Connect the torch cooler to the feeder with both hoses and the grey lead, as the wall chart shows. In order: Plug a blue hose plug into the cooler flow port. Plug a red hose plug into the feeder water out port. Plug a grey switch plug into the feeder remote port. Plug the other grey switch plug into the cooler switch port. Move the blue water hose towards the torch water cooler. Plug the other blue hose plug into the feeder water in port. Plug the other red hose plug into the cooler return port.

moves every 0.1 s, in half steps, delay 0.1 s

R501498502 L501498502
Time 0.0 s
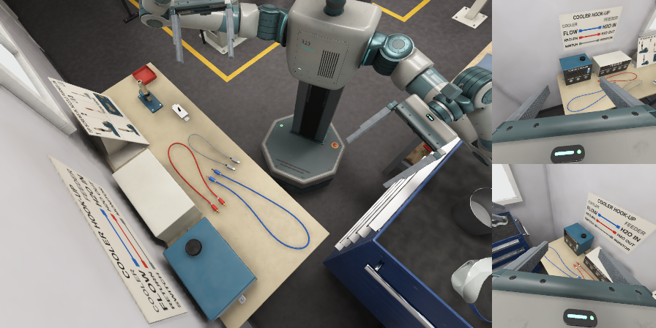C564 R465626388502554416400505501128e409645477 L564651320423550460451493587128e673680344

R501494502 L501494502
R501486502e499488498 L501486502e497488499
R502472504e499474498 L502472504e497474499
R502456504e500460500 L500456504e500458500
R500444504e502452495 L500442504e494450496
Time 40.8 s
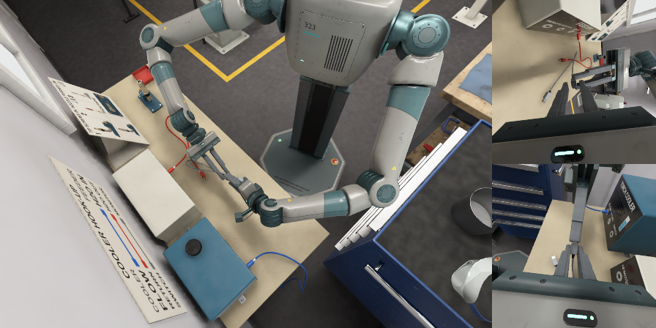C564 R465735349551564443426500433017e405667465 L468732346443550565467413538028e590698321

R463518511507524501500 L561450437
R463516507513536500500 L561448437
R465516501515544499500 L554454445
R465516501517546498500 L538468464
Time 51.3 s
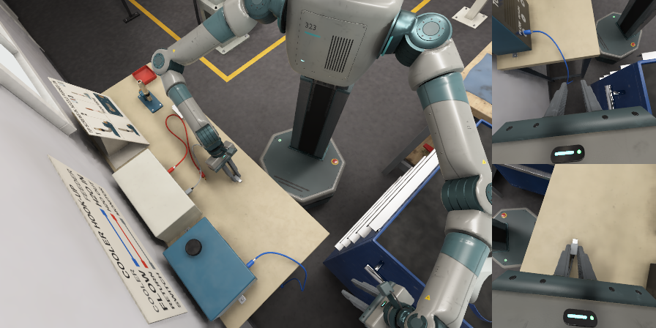C564 R472766360531591474435500424017e411683451 L564725251472591532574500567035e629662302

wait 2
R499472494
R498448483500502500500
R498438472500516500500
R500448462500530500500
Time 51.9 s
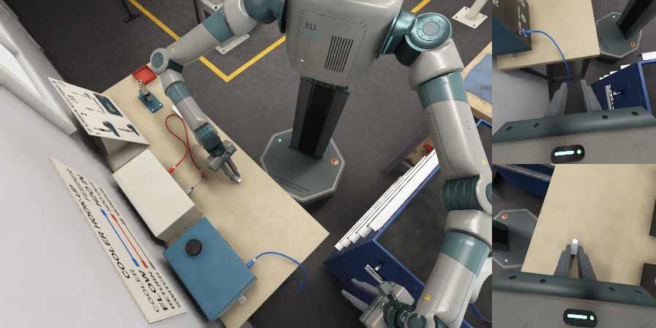C564 R471761358531591473434500424017e411682450 L564725251472591532574500567035e629662302

R503460456500540500500
R503468450500544500500
R504474449500546500500
R503478447498546501500
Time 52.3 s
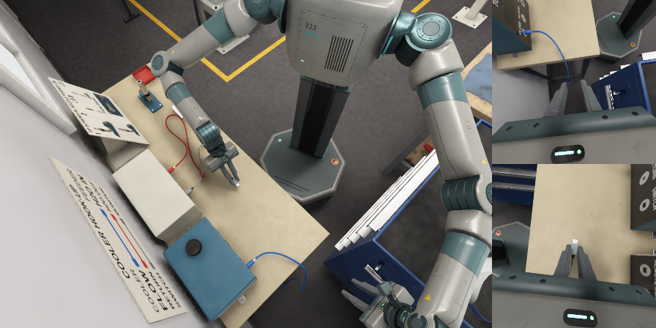C564 R471755351524591467419501441017e411682446 L564725251472591532574500567035e629662302

R503482447498546501500
R503482447498546501500
R505486446500548500500e528526447
R503486445500548500500
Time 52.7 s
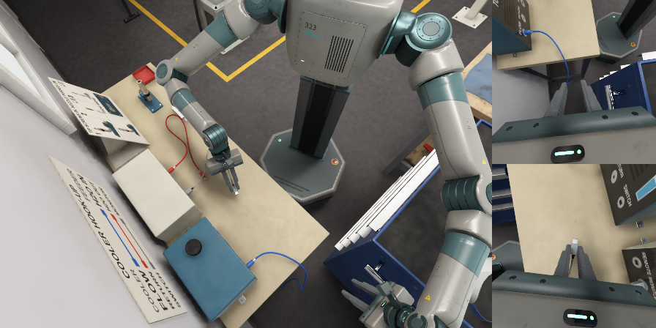C564 R472752341514591462406500466017e415687440 L564725251472591532574500567035e629662302

R503488445500546500500
R503490445498546501500
R501492446498546501500
R501494446498546501500
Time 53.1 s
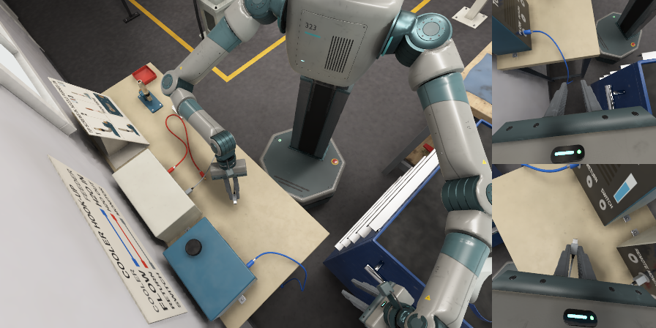C564 R472750332504591459400501493017e420691430 L564725251472591532574500567035e629662302

R499494447501546502500
R499496447501546502500
R499498447501546502500
R497500448498546501500
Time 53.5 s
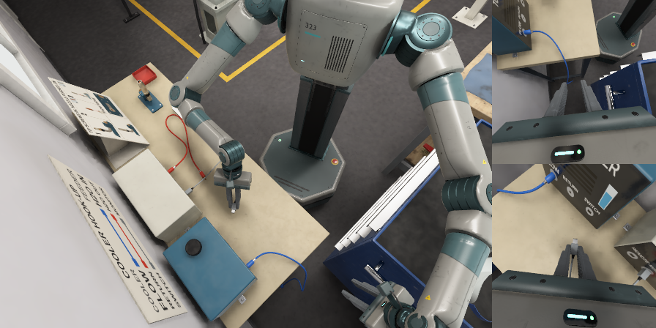C564 R472750322492592461402501520017e428696420 L564725251472591532574500567035e629662302

R497500448498546501500
R494502452498546501500
R492504451498546501500
R490506452500546500500
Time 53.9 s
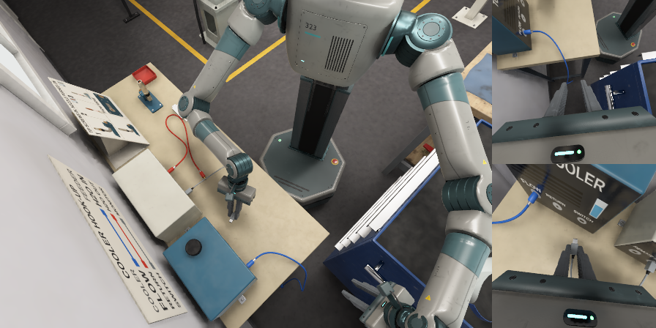C564 R471750313482591464411501546017e437699410 L564725251472591532574500567035e629662302

R487510455500544500500e544492439
R485510460500542500500e531478441
R483512468498534501500e519474451
R484510477498526501500e514478464
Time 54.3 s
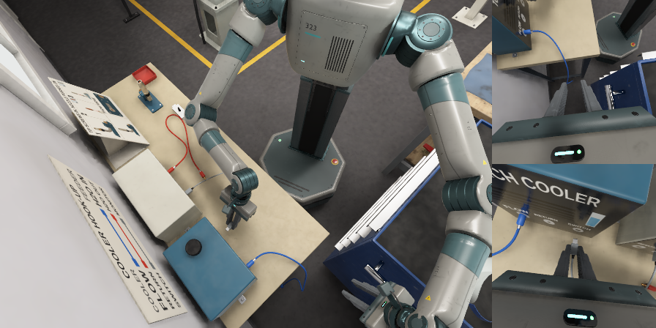C564 R469752305473592470427500568017e444699400 L564726250472591532574500567035e629662302

R487506486
R493502495
R497498499500502500500
R499498503
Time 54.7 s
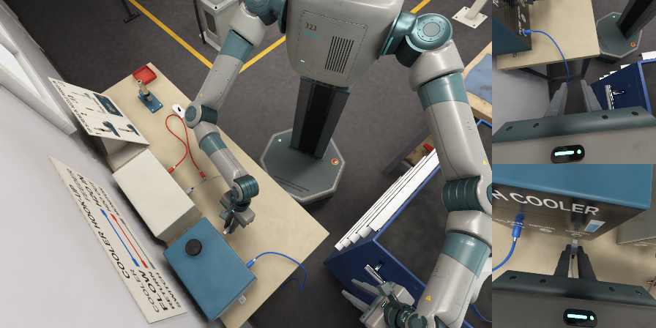C564 R467754302470591472433500574017e445696395 L564725251472591532574500567035e629662302

hold
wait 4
R497498504
hold
hold
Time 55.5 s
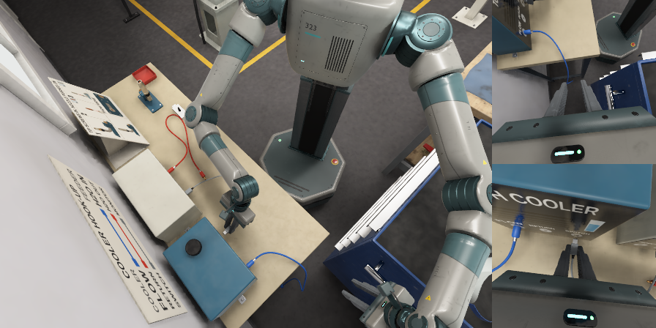C564 R466754302470591473433500574017e446696395 L564725251472591532574500567035e629662302

hold
R496498500
R491498495499500498500
R484498490
R480498485
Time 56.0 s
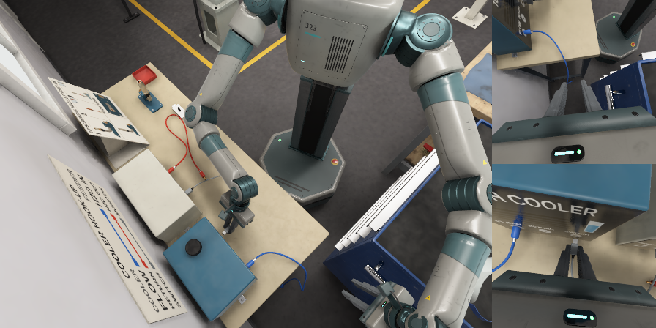C564 R466754302470591473433500574017e445696395 L564725251472591532574500567035e629662302

R480498485
R481498485
R478496482
R475496481
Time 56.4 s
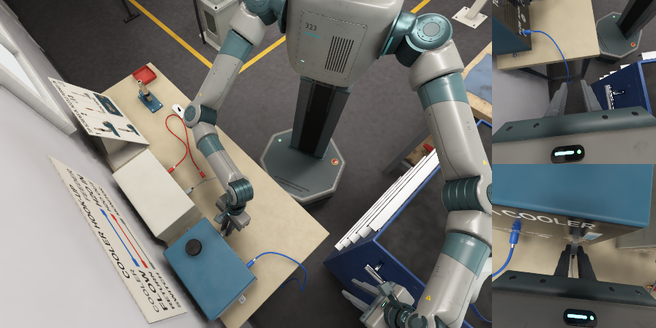C564 R463754299471592473433501574017e445694394 L564725251472591532574500567035e629662302

R475496481
R479496484
R494496496
R503496505
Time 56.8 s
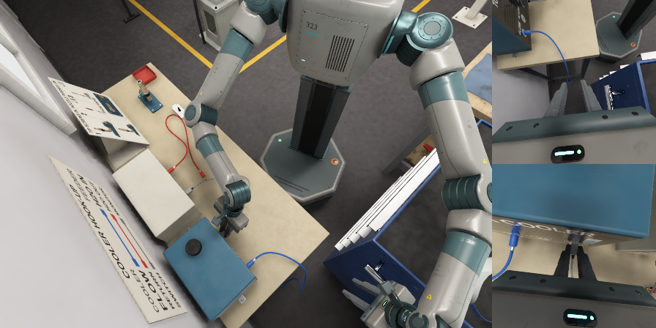C564 R462754299472593474433500574017e446694393 L565725251472591532574500567035e629662302

R505496506
hold
R503494507
hold
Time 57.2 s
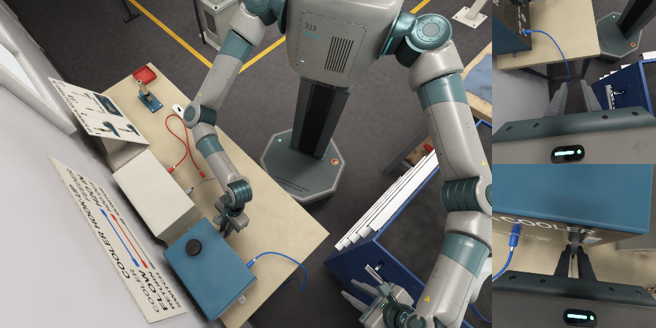C564 R462754299471592473433501574017e445694394 L564726250472591532574499567035e629662301

hold
hold
R503494507500500500512
hold
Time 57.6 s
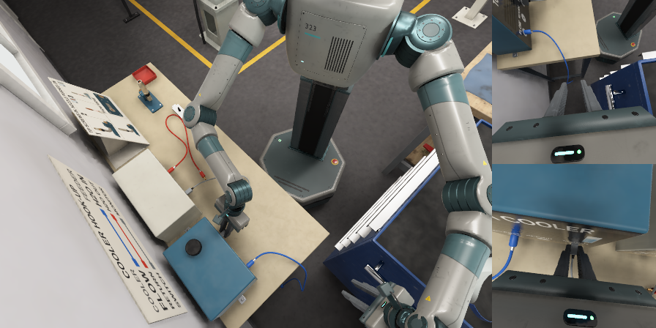C564 R462754299471592472433501574017e445694394 L564726250472591532574500567035e630662302

hold
hold
R509490500
R530472499e504478476
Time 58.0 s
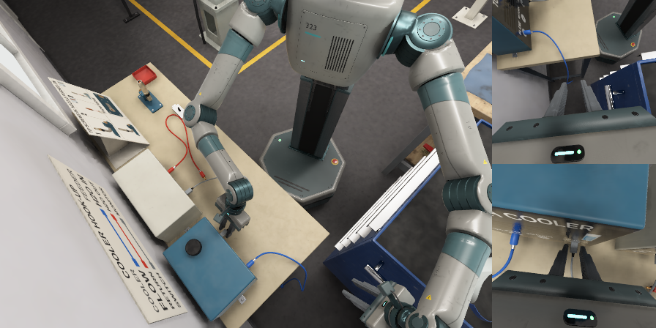C564 R463754299471591472433501574029e445694395 L564725251472591532574500567035e629662302

R551460495500492500500e500464469
R562462490500476500500
R566472486500462500500
R566482481498454501500
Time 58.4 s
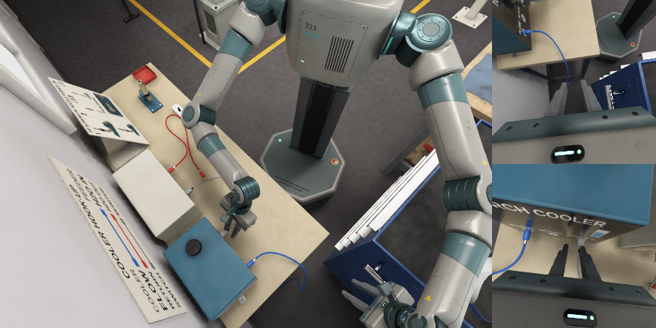C564 R470749298472591471429501571029e445690391 L564725250472591532574500567035e629662302

R569486478497452499500
R568490476497452499500
R569492473497452499500
R570496475497450499500
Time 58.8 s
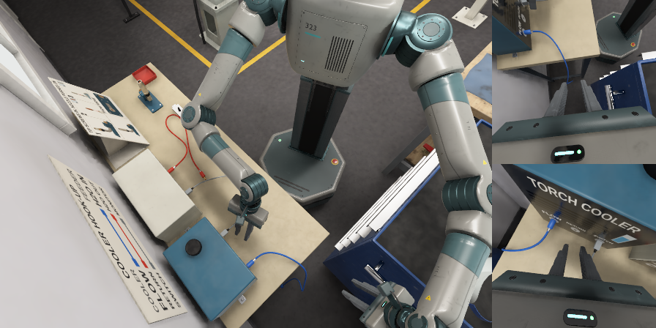C564 R481746294481591463413501549029e446688388 L564725251472591532574500567035e629662302

R570498475497450499500
R568498476497450499500
R569498473497452499500
R569500473497452499500
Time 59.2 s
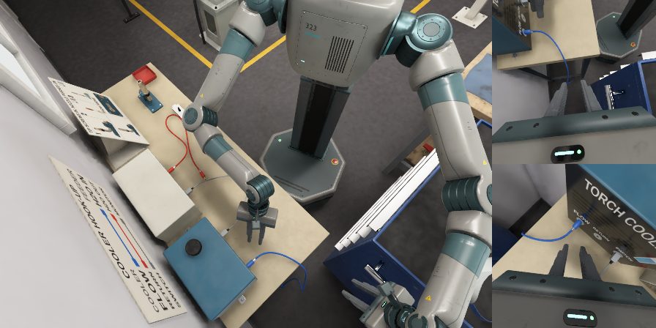C564 R493746289492591458402501521029e448686385 L564725250472591532574500567035e629662302

R569504473497452499500
R567504474497450499500
R568506476497450499500
R568506476497450499500
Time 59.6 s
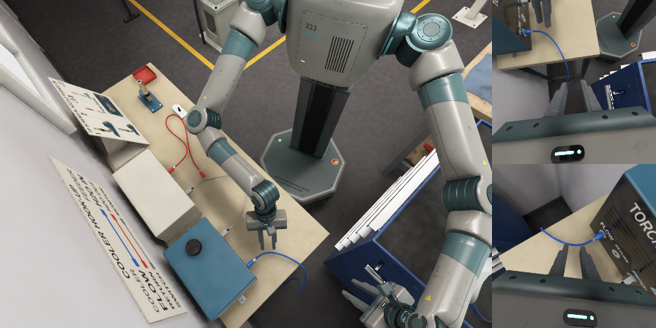C564 R505747283505590457400501492029e452685381 L564725250472591532574500567035e629662302

R568508476497452499500
R566510475497452499500
R566512475497452499500
R564514476497452499500
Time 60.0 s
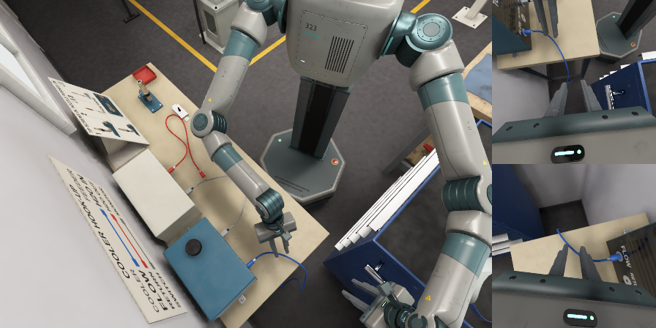C564 R517749278517590459407501464029e457683376 L564725250472591532574500567035e629662302

R564516476497452499500
R560520478496454500500
R552522479496460502500
R541524485498468501500
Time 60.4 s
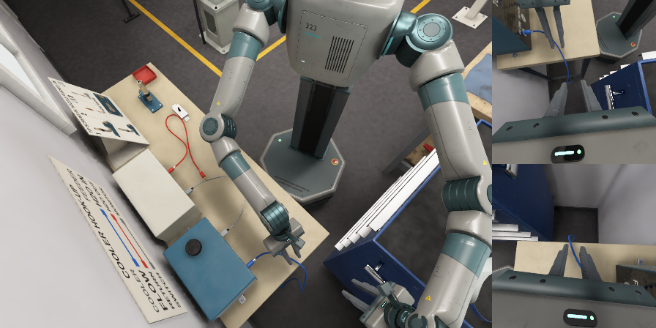C564 R528752274528589465421501439029e467682371 L564725250472591532574500567035e629662302

R528520489498478501500
hold
hold
R499498503
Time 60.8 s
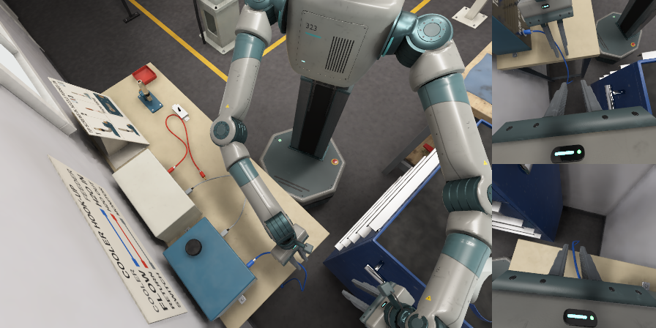C564 R534756271533589469431500427029e475682368 L564726250472591532574500567035e629662302

hold
R500498504
R502502504500500500497
R509524496503502501500
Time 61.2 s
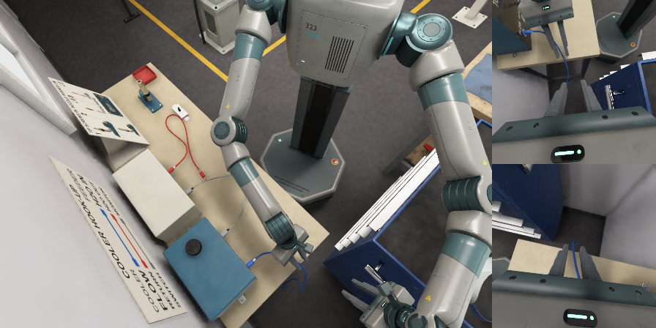C564 R534756271533589469432500427029e475682368 L564725251472591532574500567035e629662302

R519550489504504503500
R525568483507506505500
R525572483505508506500
R520560486505508506500
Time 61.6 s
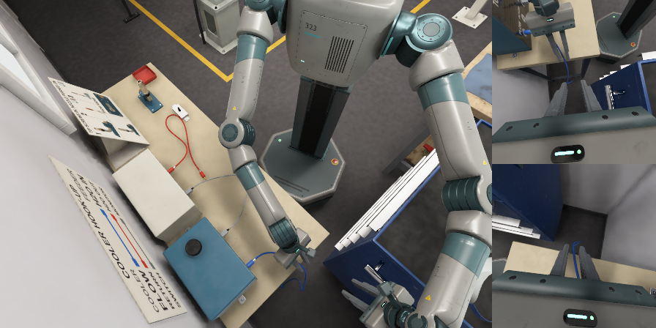C564 R536764268531590470430501428026e483683366 L564725251472591532574500567035e629662302

R513544494503506505500
R505522497502504504500
hold
R498500505
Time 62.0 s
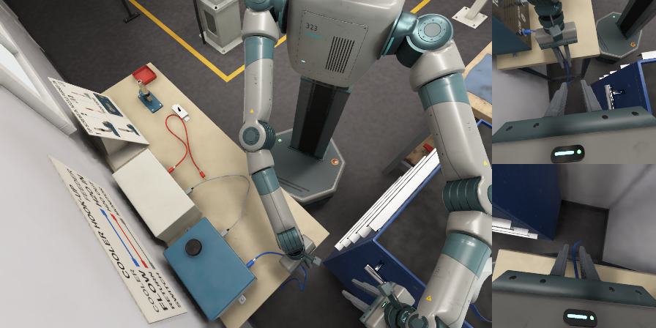C564 R539773266528592472428501431026e498683363 L564726250472591532574500567035e629662302

hold
R501496506498500501474
hold
R498496505500500500500
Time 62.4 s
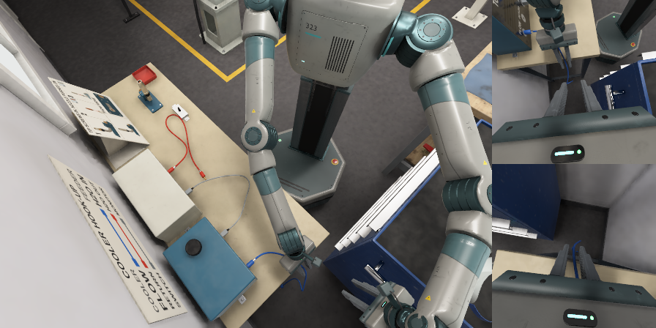C564 R539773266527592472428501431021e499683363 L564725250472591532574500567035e629662302

R498496505
hold
hold
hold
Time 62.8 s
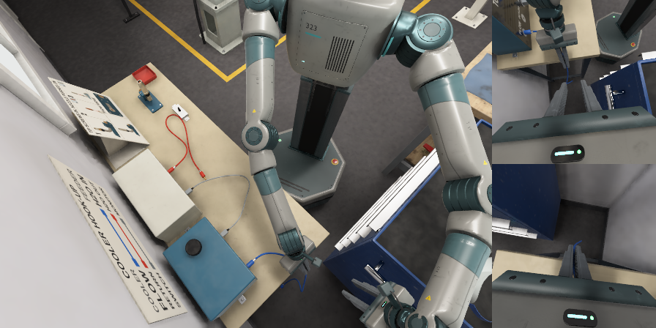C564 R539773266527592472428501431005e500683363 L564725250472591532574500567035e629662302

hold
hold
R500492509
hold
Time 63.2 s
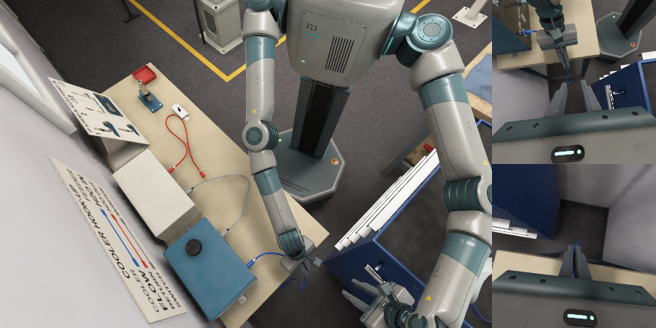C564 R539773266527592472428501431005e500683363 L564725250472591532574500567035e629662302

hold
hold
R499496507
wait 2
R494478510 L499496503500500500505
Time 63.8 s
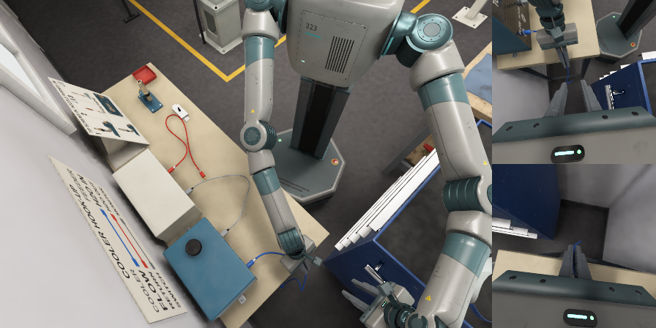C564 R539773266527592472428501431005e498683363 L564725250472591532574500567035e629662302

R490456516500498500500
R478434528499490498500
R471422541499480498500 L498498505
R459420553498472496500
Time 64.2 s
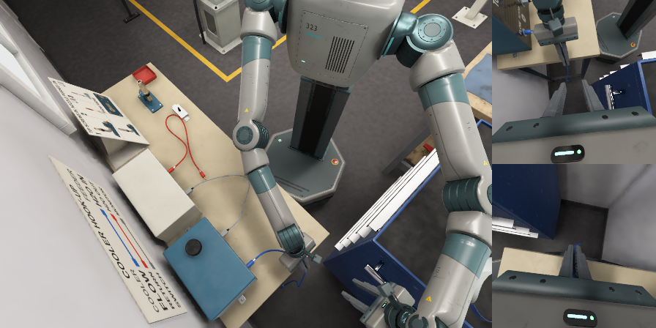C564 R538768268527592472429500430005e490683364 L564725250472590532574500567040e629662302

R453422560500470496500
R445432566500468496500
R441442571501468497500
R434452576501468497500
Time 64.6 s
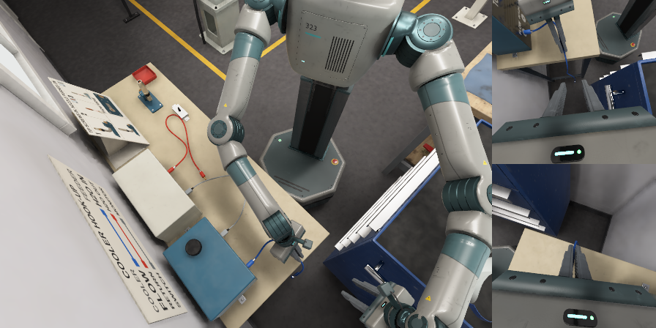C564 R531755277533591476441500419005e470680369 L564726250472590532574500567040e629662302

R433460577501468497500 L497500504
R429470579501468497500 L488516508497500499500
R426478578501468497500 L479538512496500497500
R425484578501470497500 L470556517496500495500
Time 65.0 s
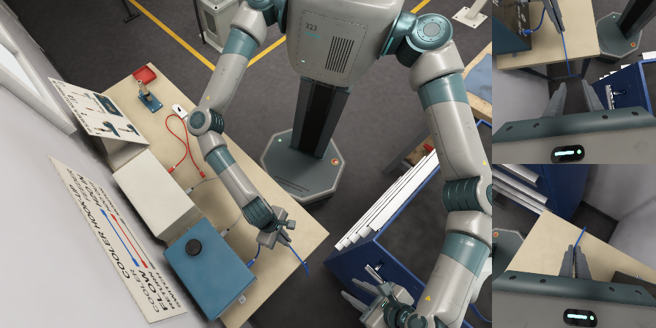C564 R520748289538591482457500410005e453679377 L564726251472591532574500567040e629663302

R424492577500470496500 L464564517494500496500
R422500578500468496500 L462568518493500495500
R423506575501468497500 L464570517493500495500
R426510571501470497500 L464568517
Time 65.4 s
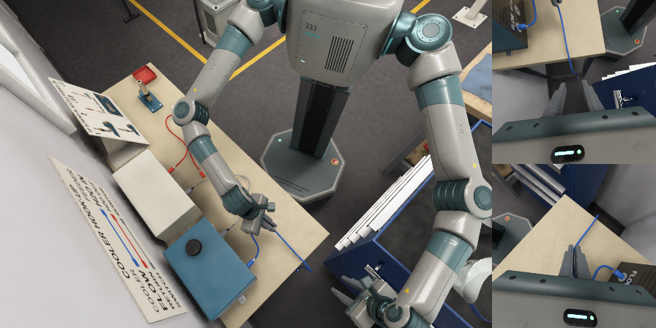C564 R508746302542590488473500404005e440678386 L558737253474592529574500567040e626668303

R432514566501472497500 L467566518496500495500
R442514555499476498500 L469558515
R456512541499482498500 L473548513496500497500
R475506526 L485530510
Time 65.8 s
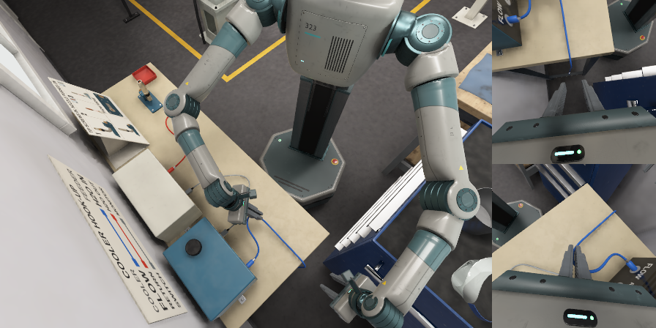C564 R496749314545589495490500400006e432679395 L552749256477593527574499567040e621673304

L492512506497500499500
R496498506
R497498504501500502500 L502498504
hold
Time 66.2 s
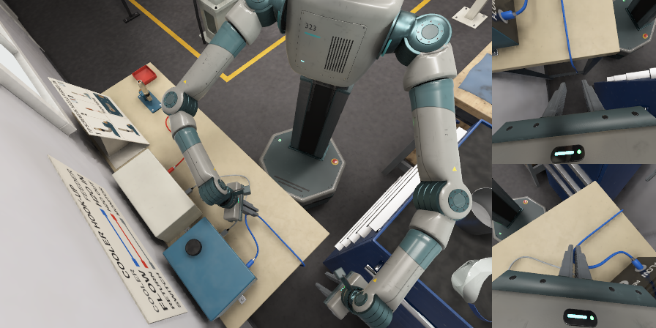C564 R493750317546589497494500400006e431679397 L550753256477594526574499567040e619675305

hold
hold
hold
hold
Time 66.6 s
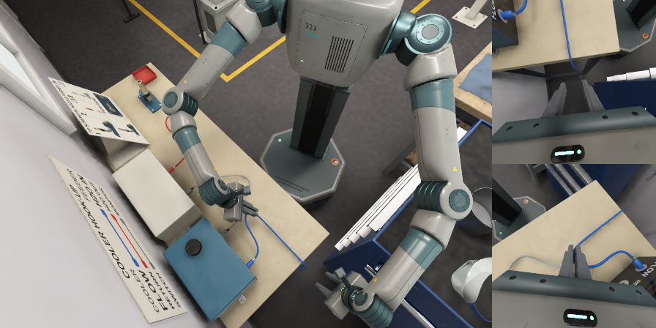C564 R493750317545589498494500400006e431679397 L550753256477594526574500567040e619675305

hold
hold
hold
hold
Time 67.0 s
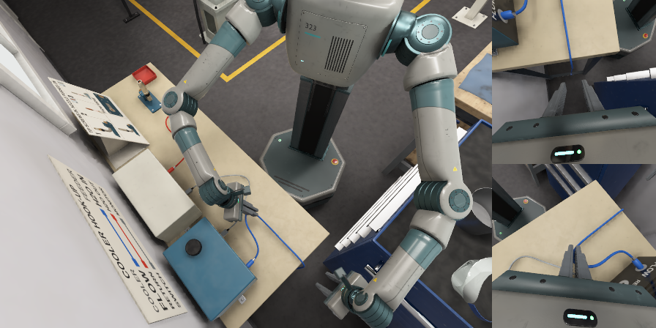C564 R493750317545589497494500400006e431679397 L550753256477594526574500567040e619675305

hold
hold
hold
hold
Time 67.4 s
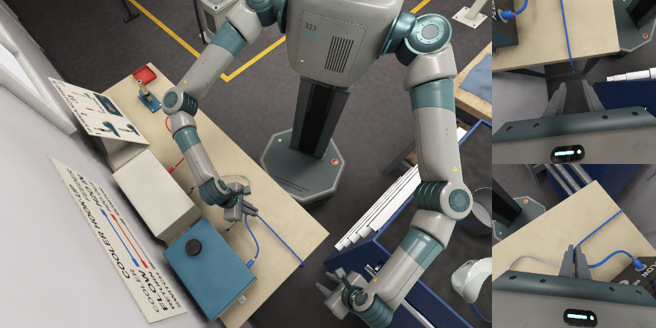C564 R493750317545589497494500400006e431679397 L550753256477594526574500567040e619675305

hold
hold
hold
hold
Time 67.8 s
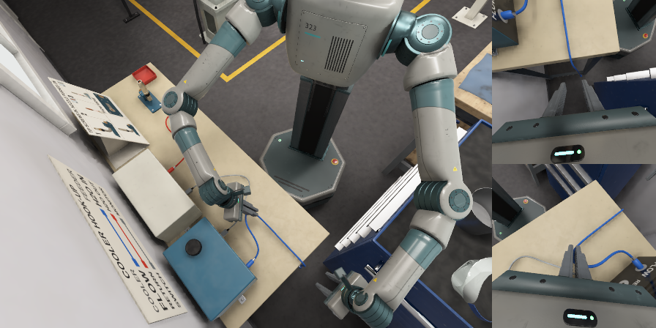C564 R493750317545589497494500400005e431679397 L550753256477594526574500567040e619675305

hold
hold
hold
hold
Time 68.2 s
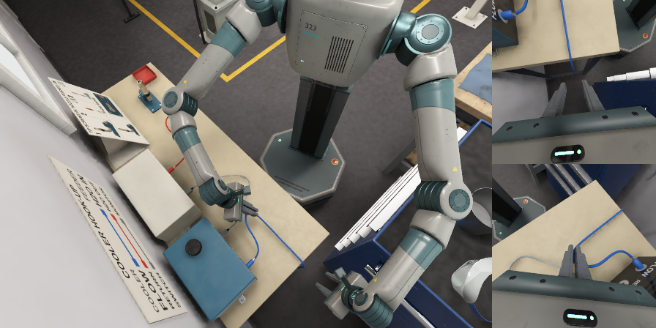C564 R493750317545589497494500400005e431679397 L550753256477594526574500567040e619675305

hold
hold
hold
hold
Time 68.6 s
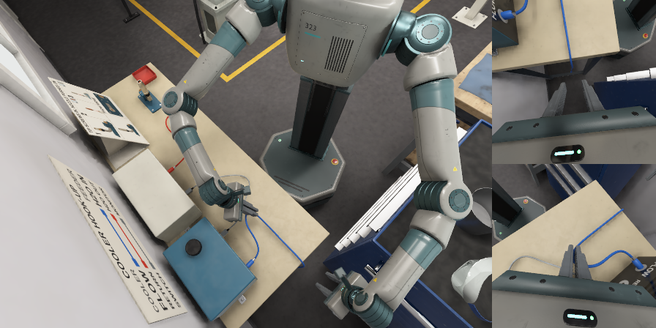C564 R493750317545589497494500400005e431679397 L550753256477594526574500567040e619675305

hold
hold
hold
hold
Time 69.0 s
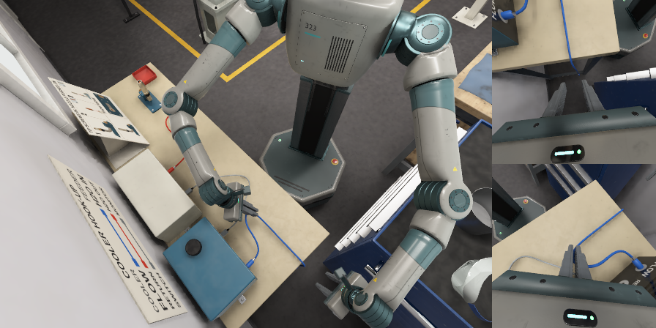C564 R493750317545589497494500400005e431679397 L550753256477594526574500567040e619675305

hold
hold
hold
hold
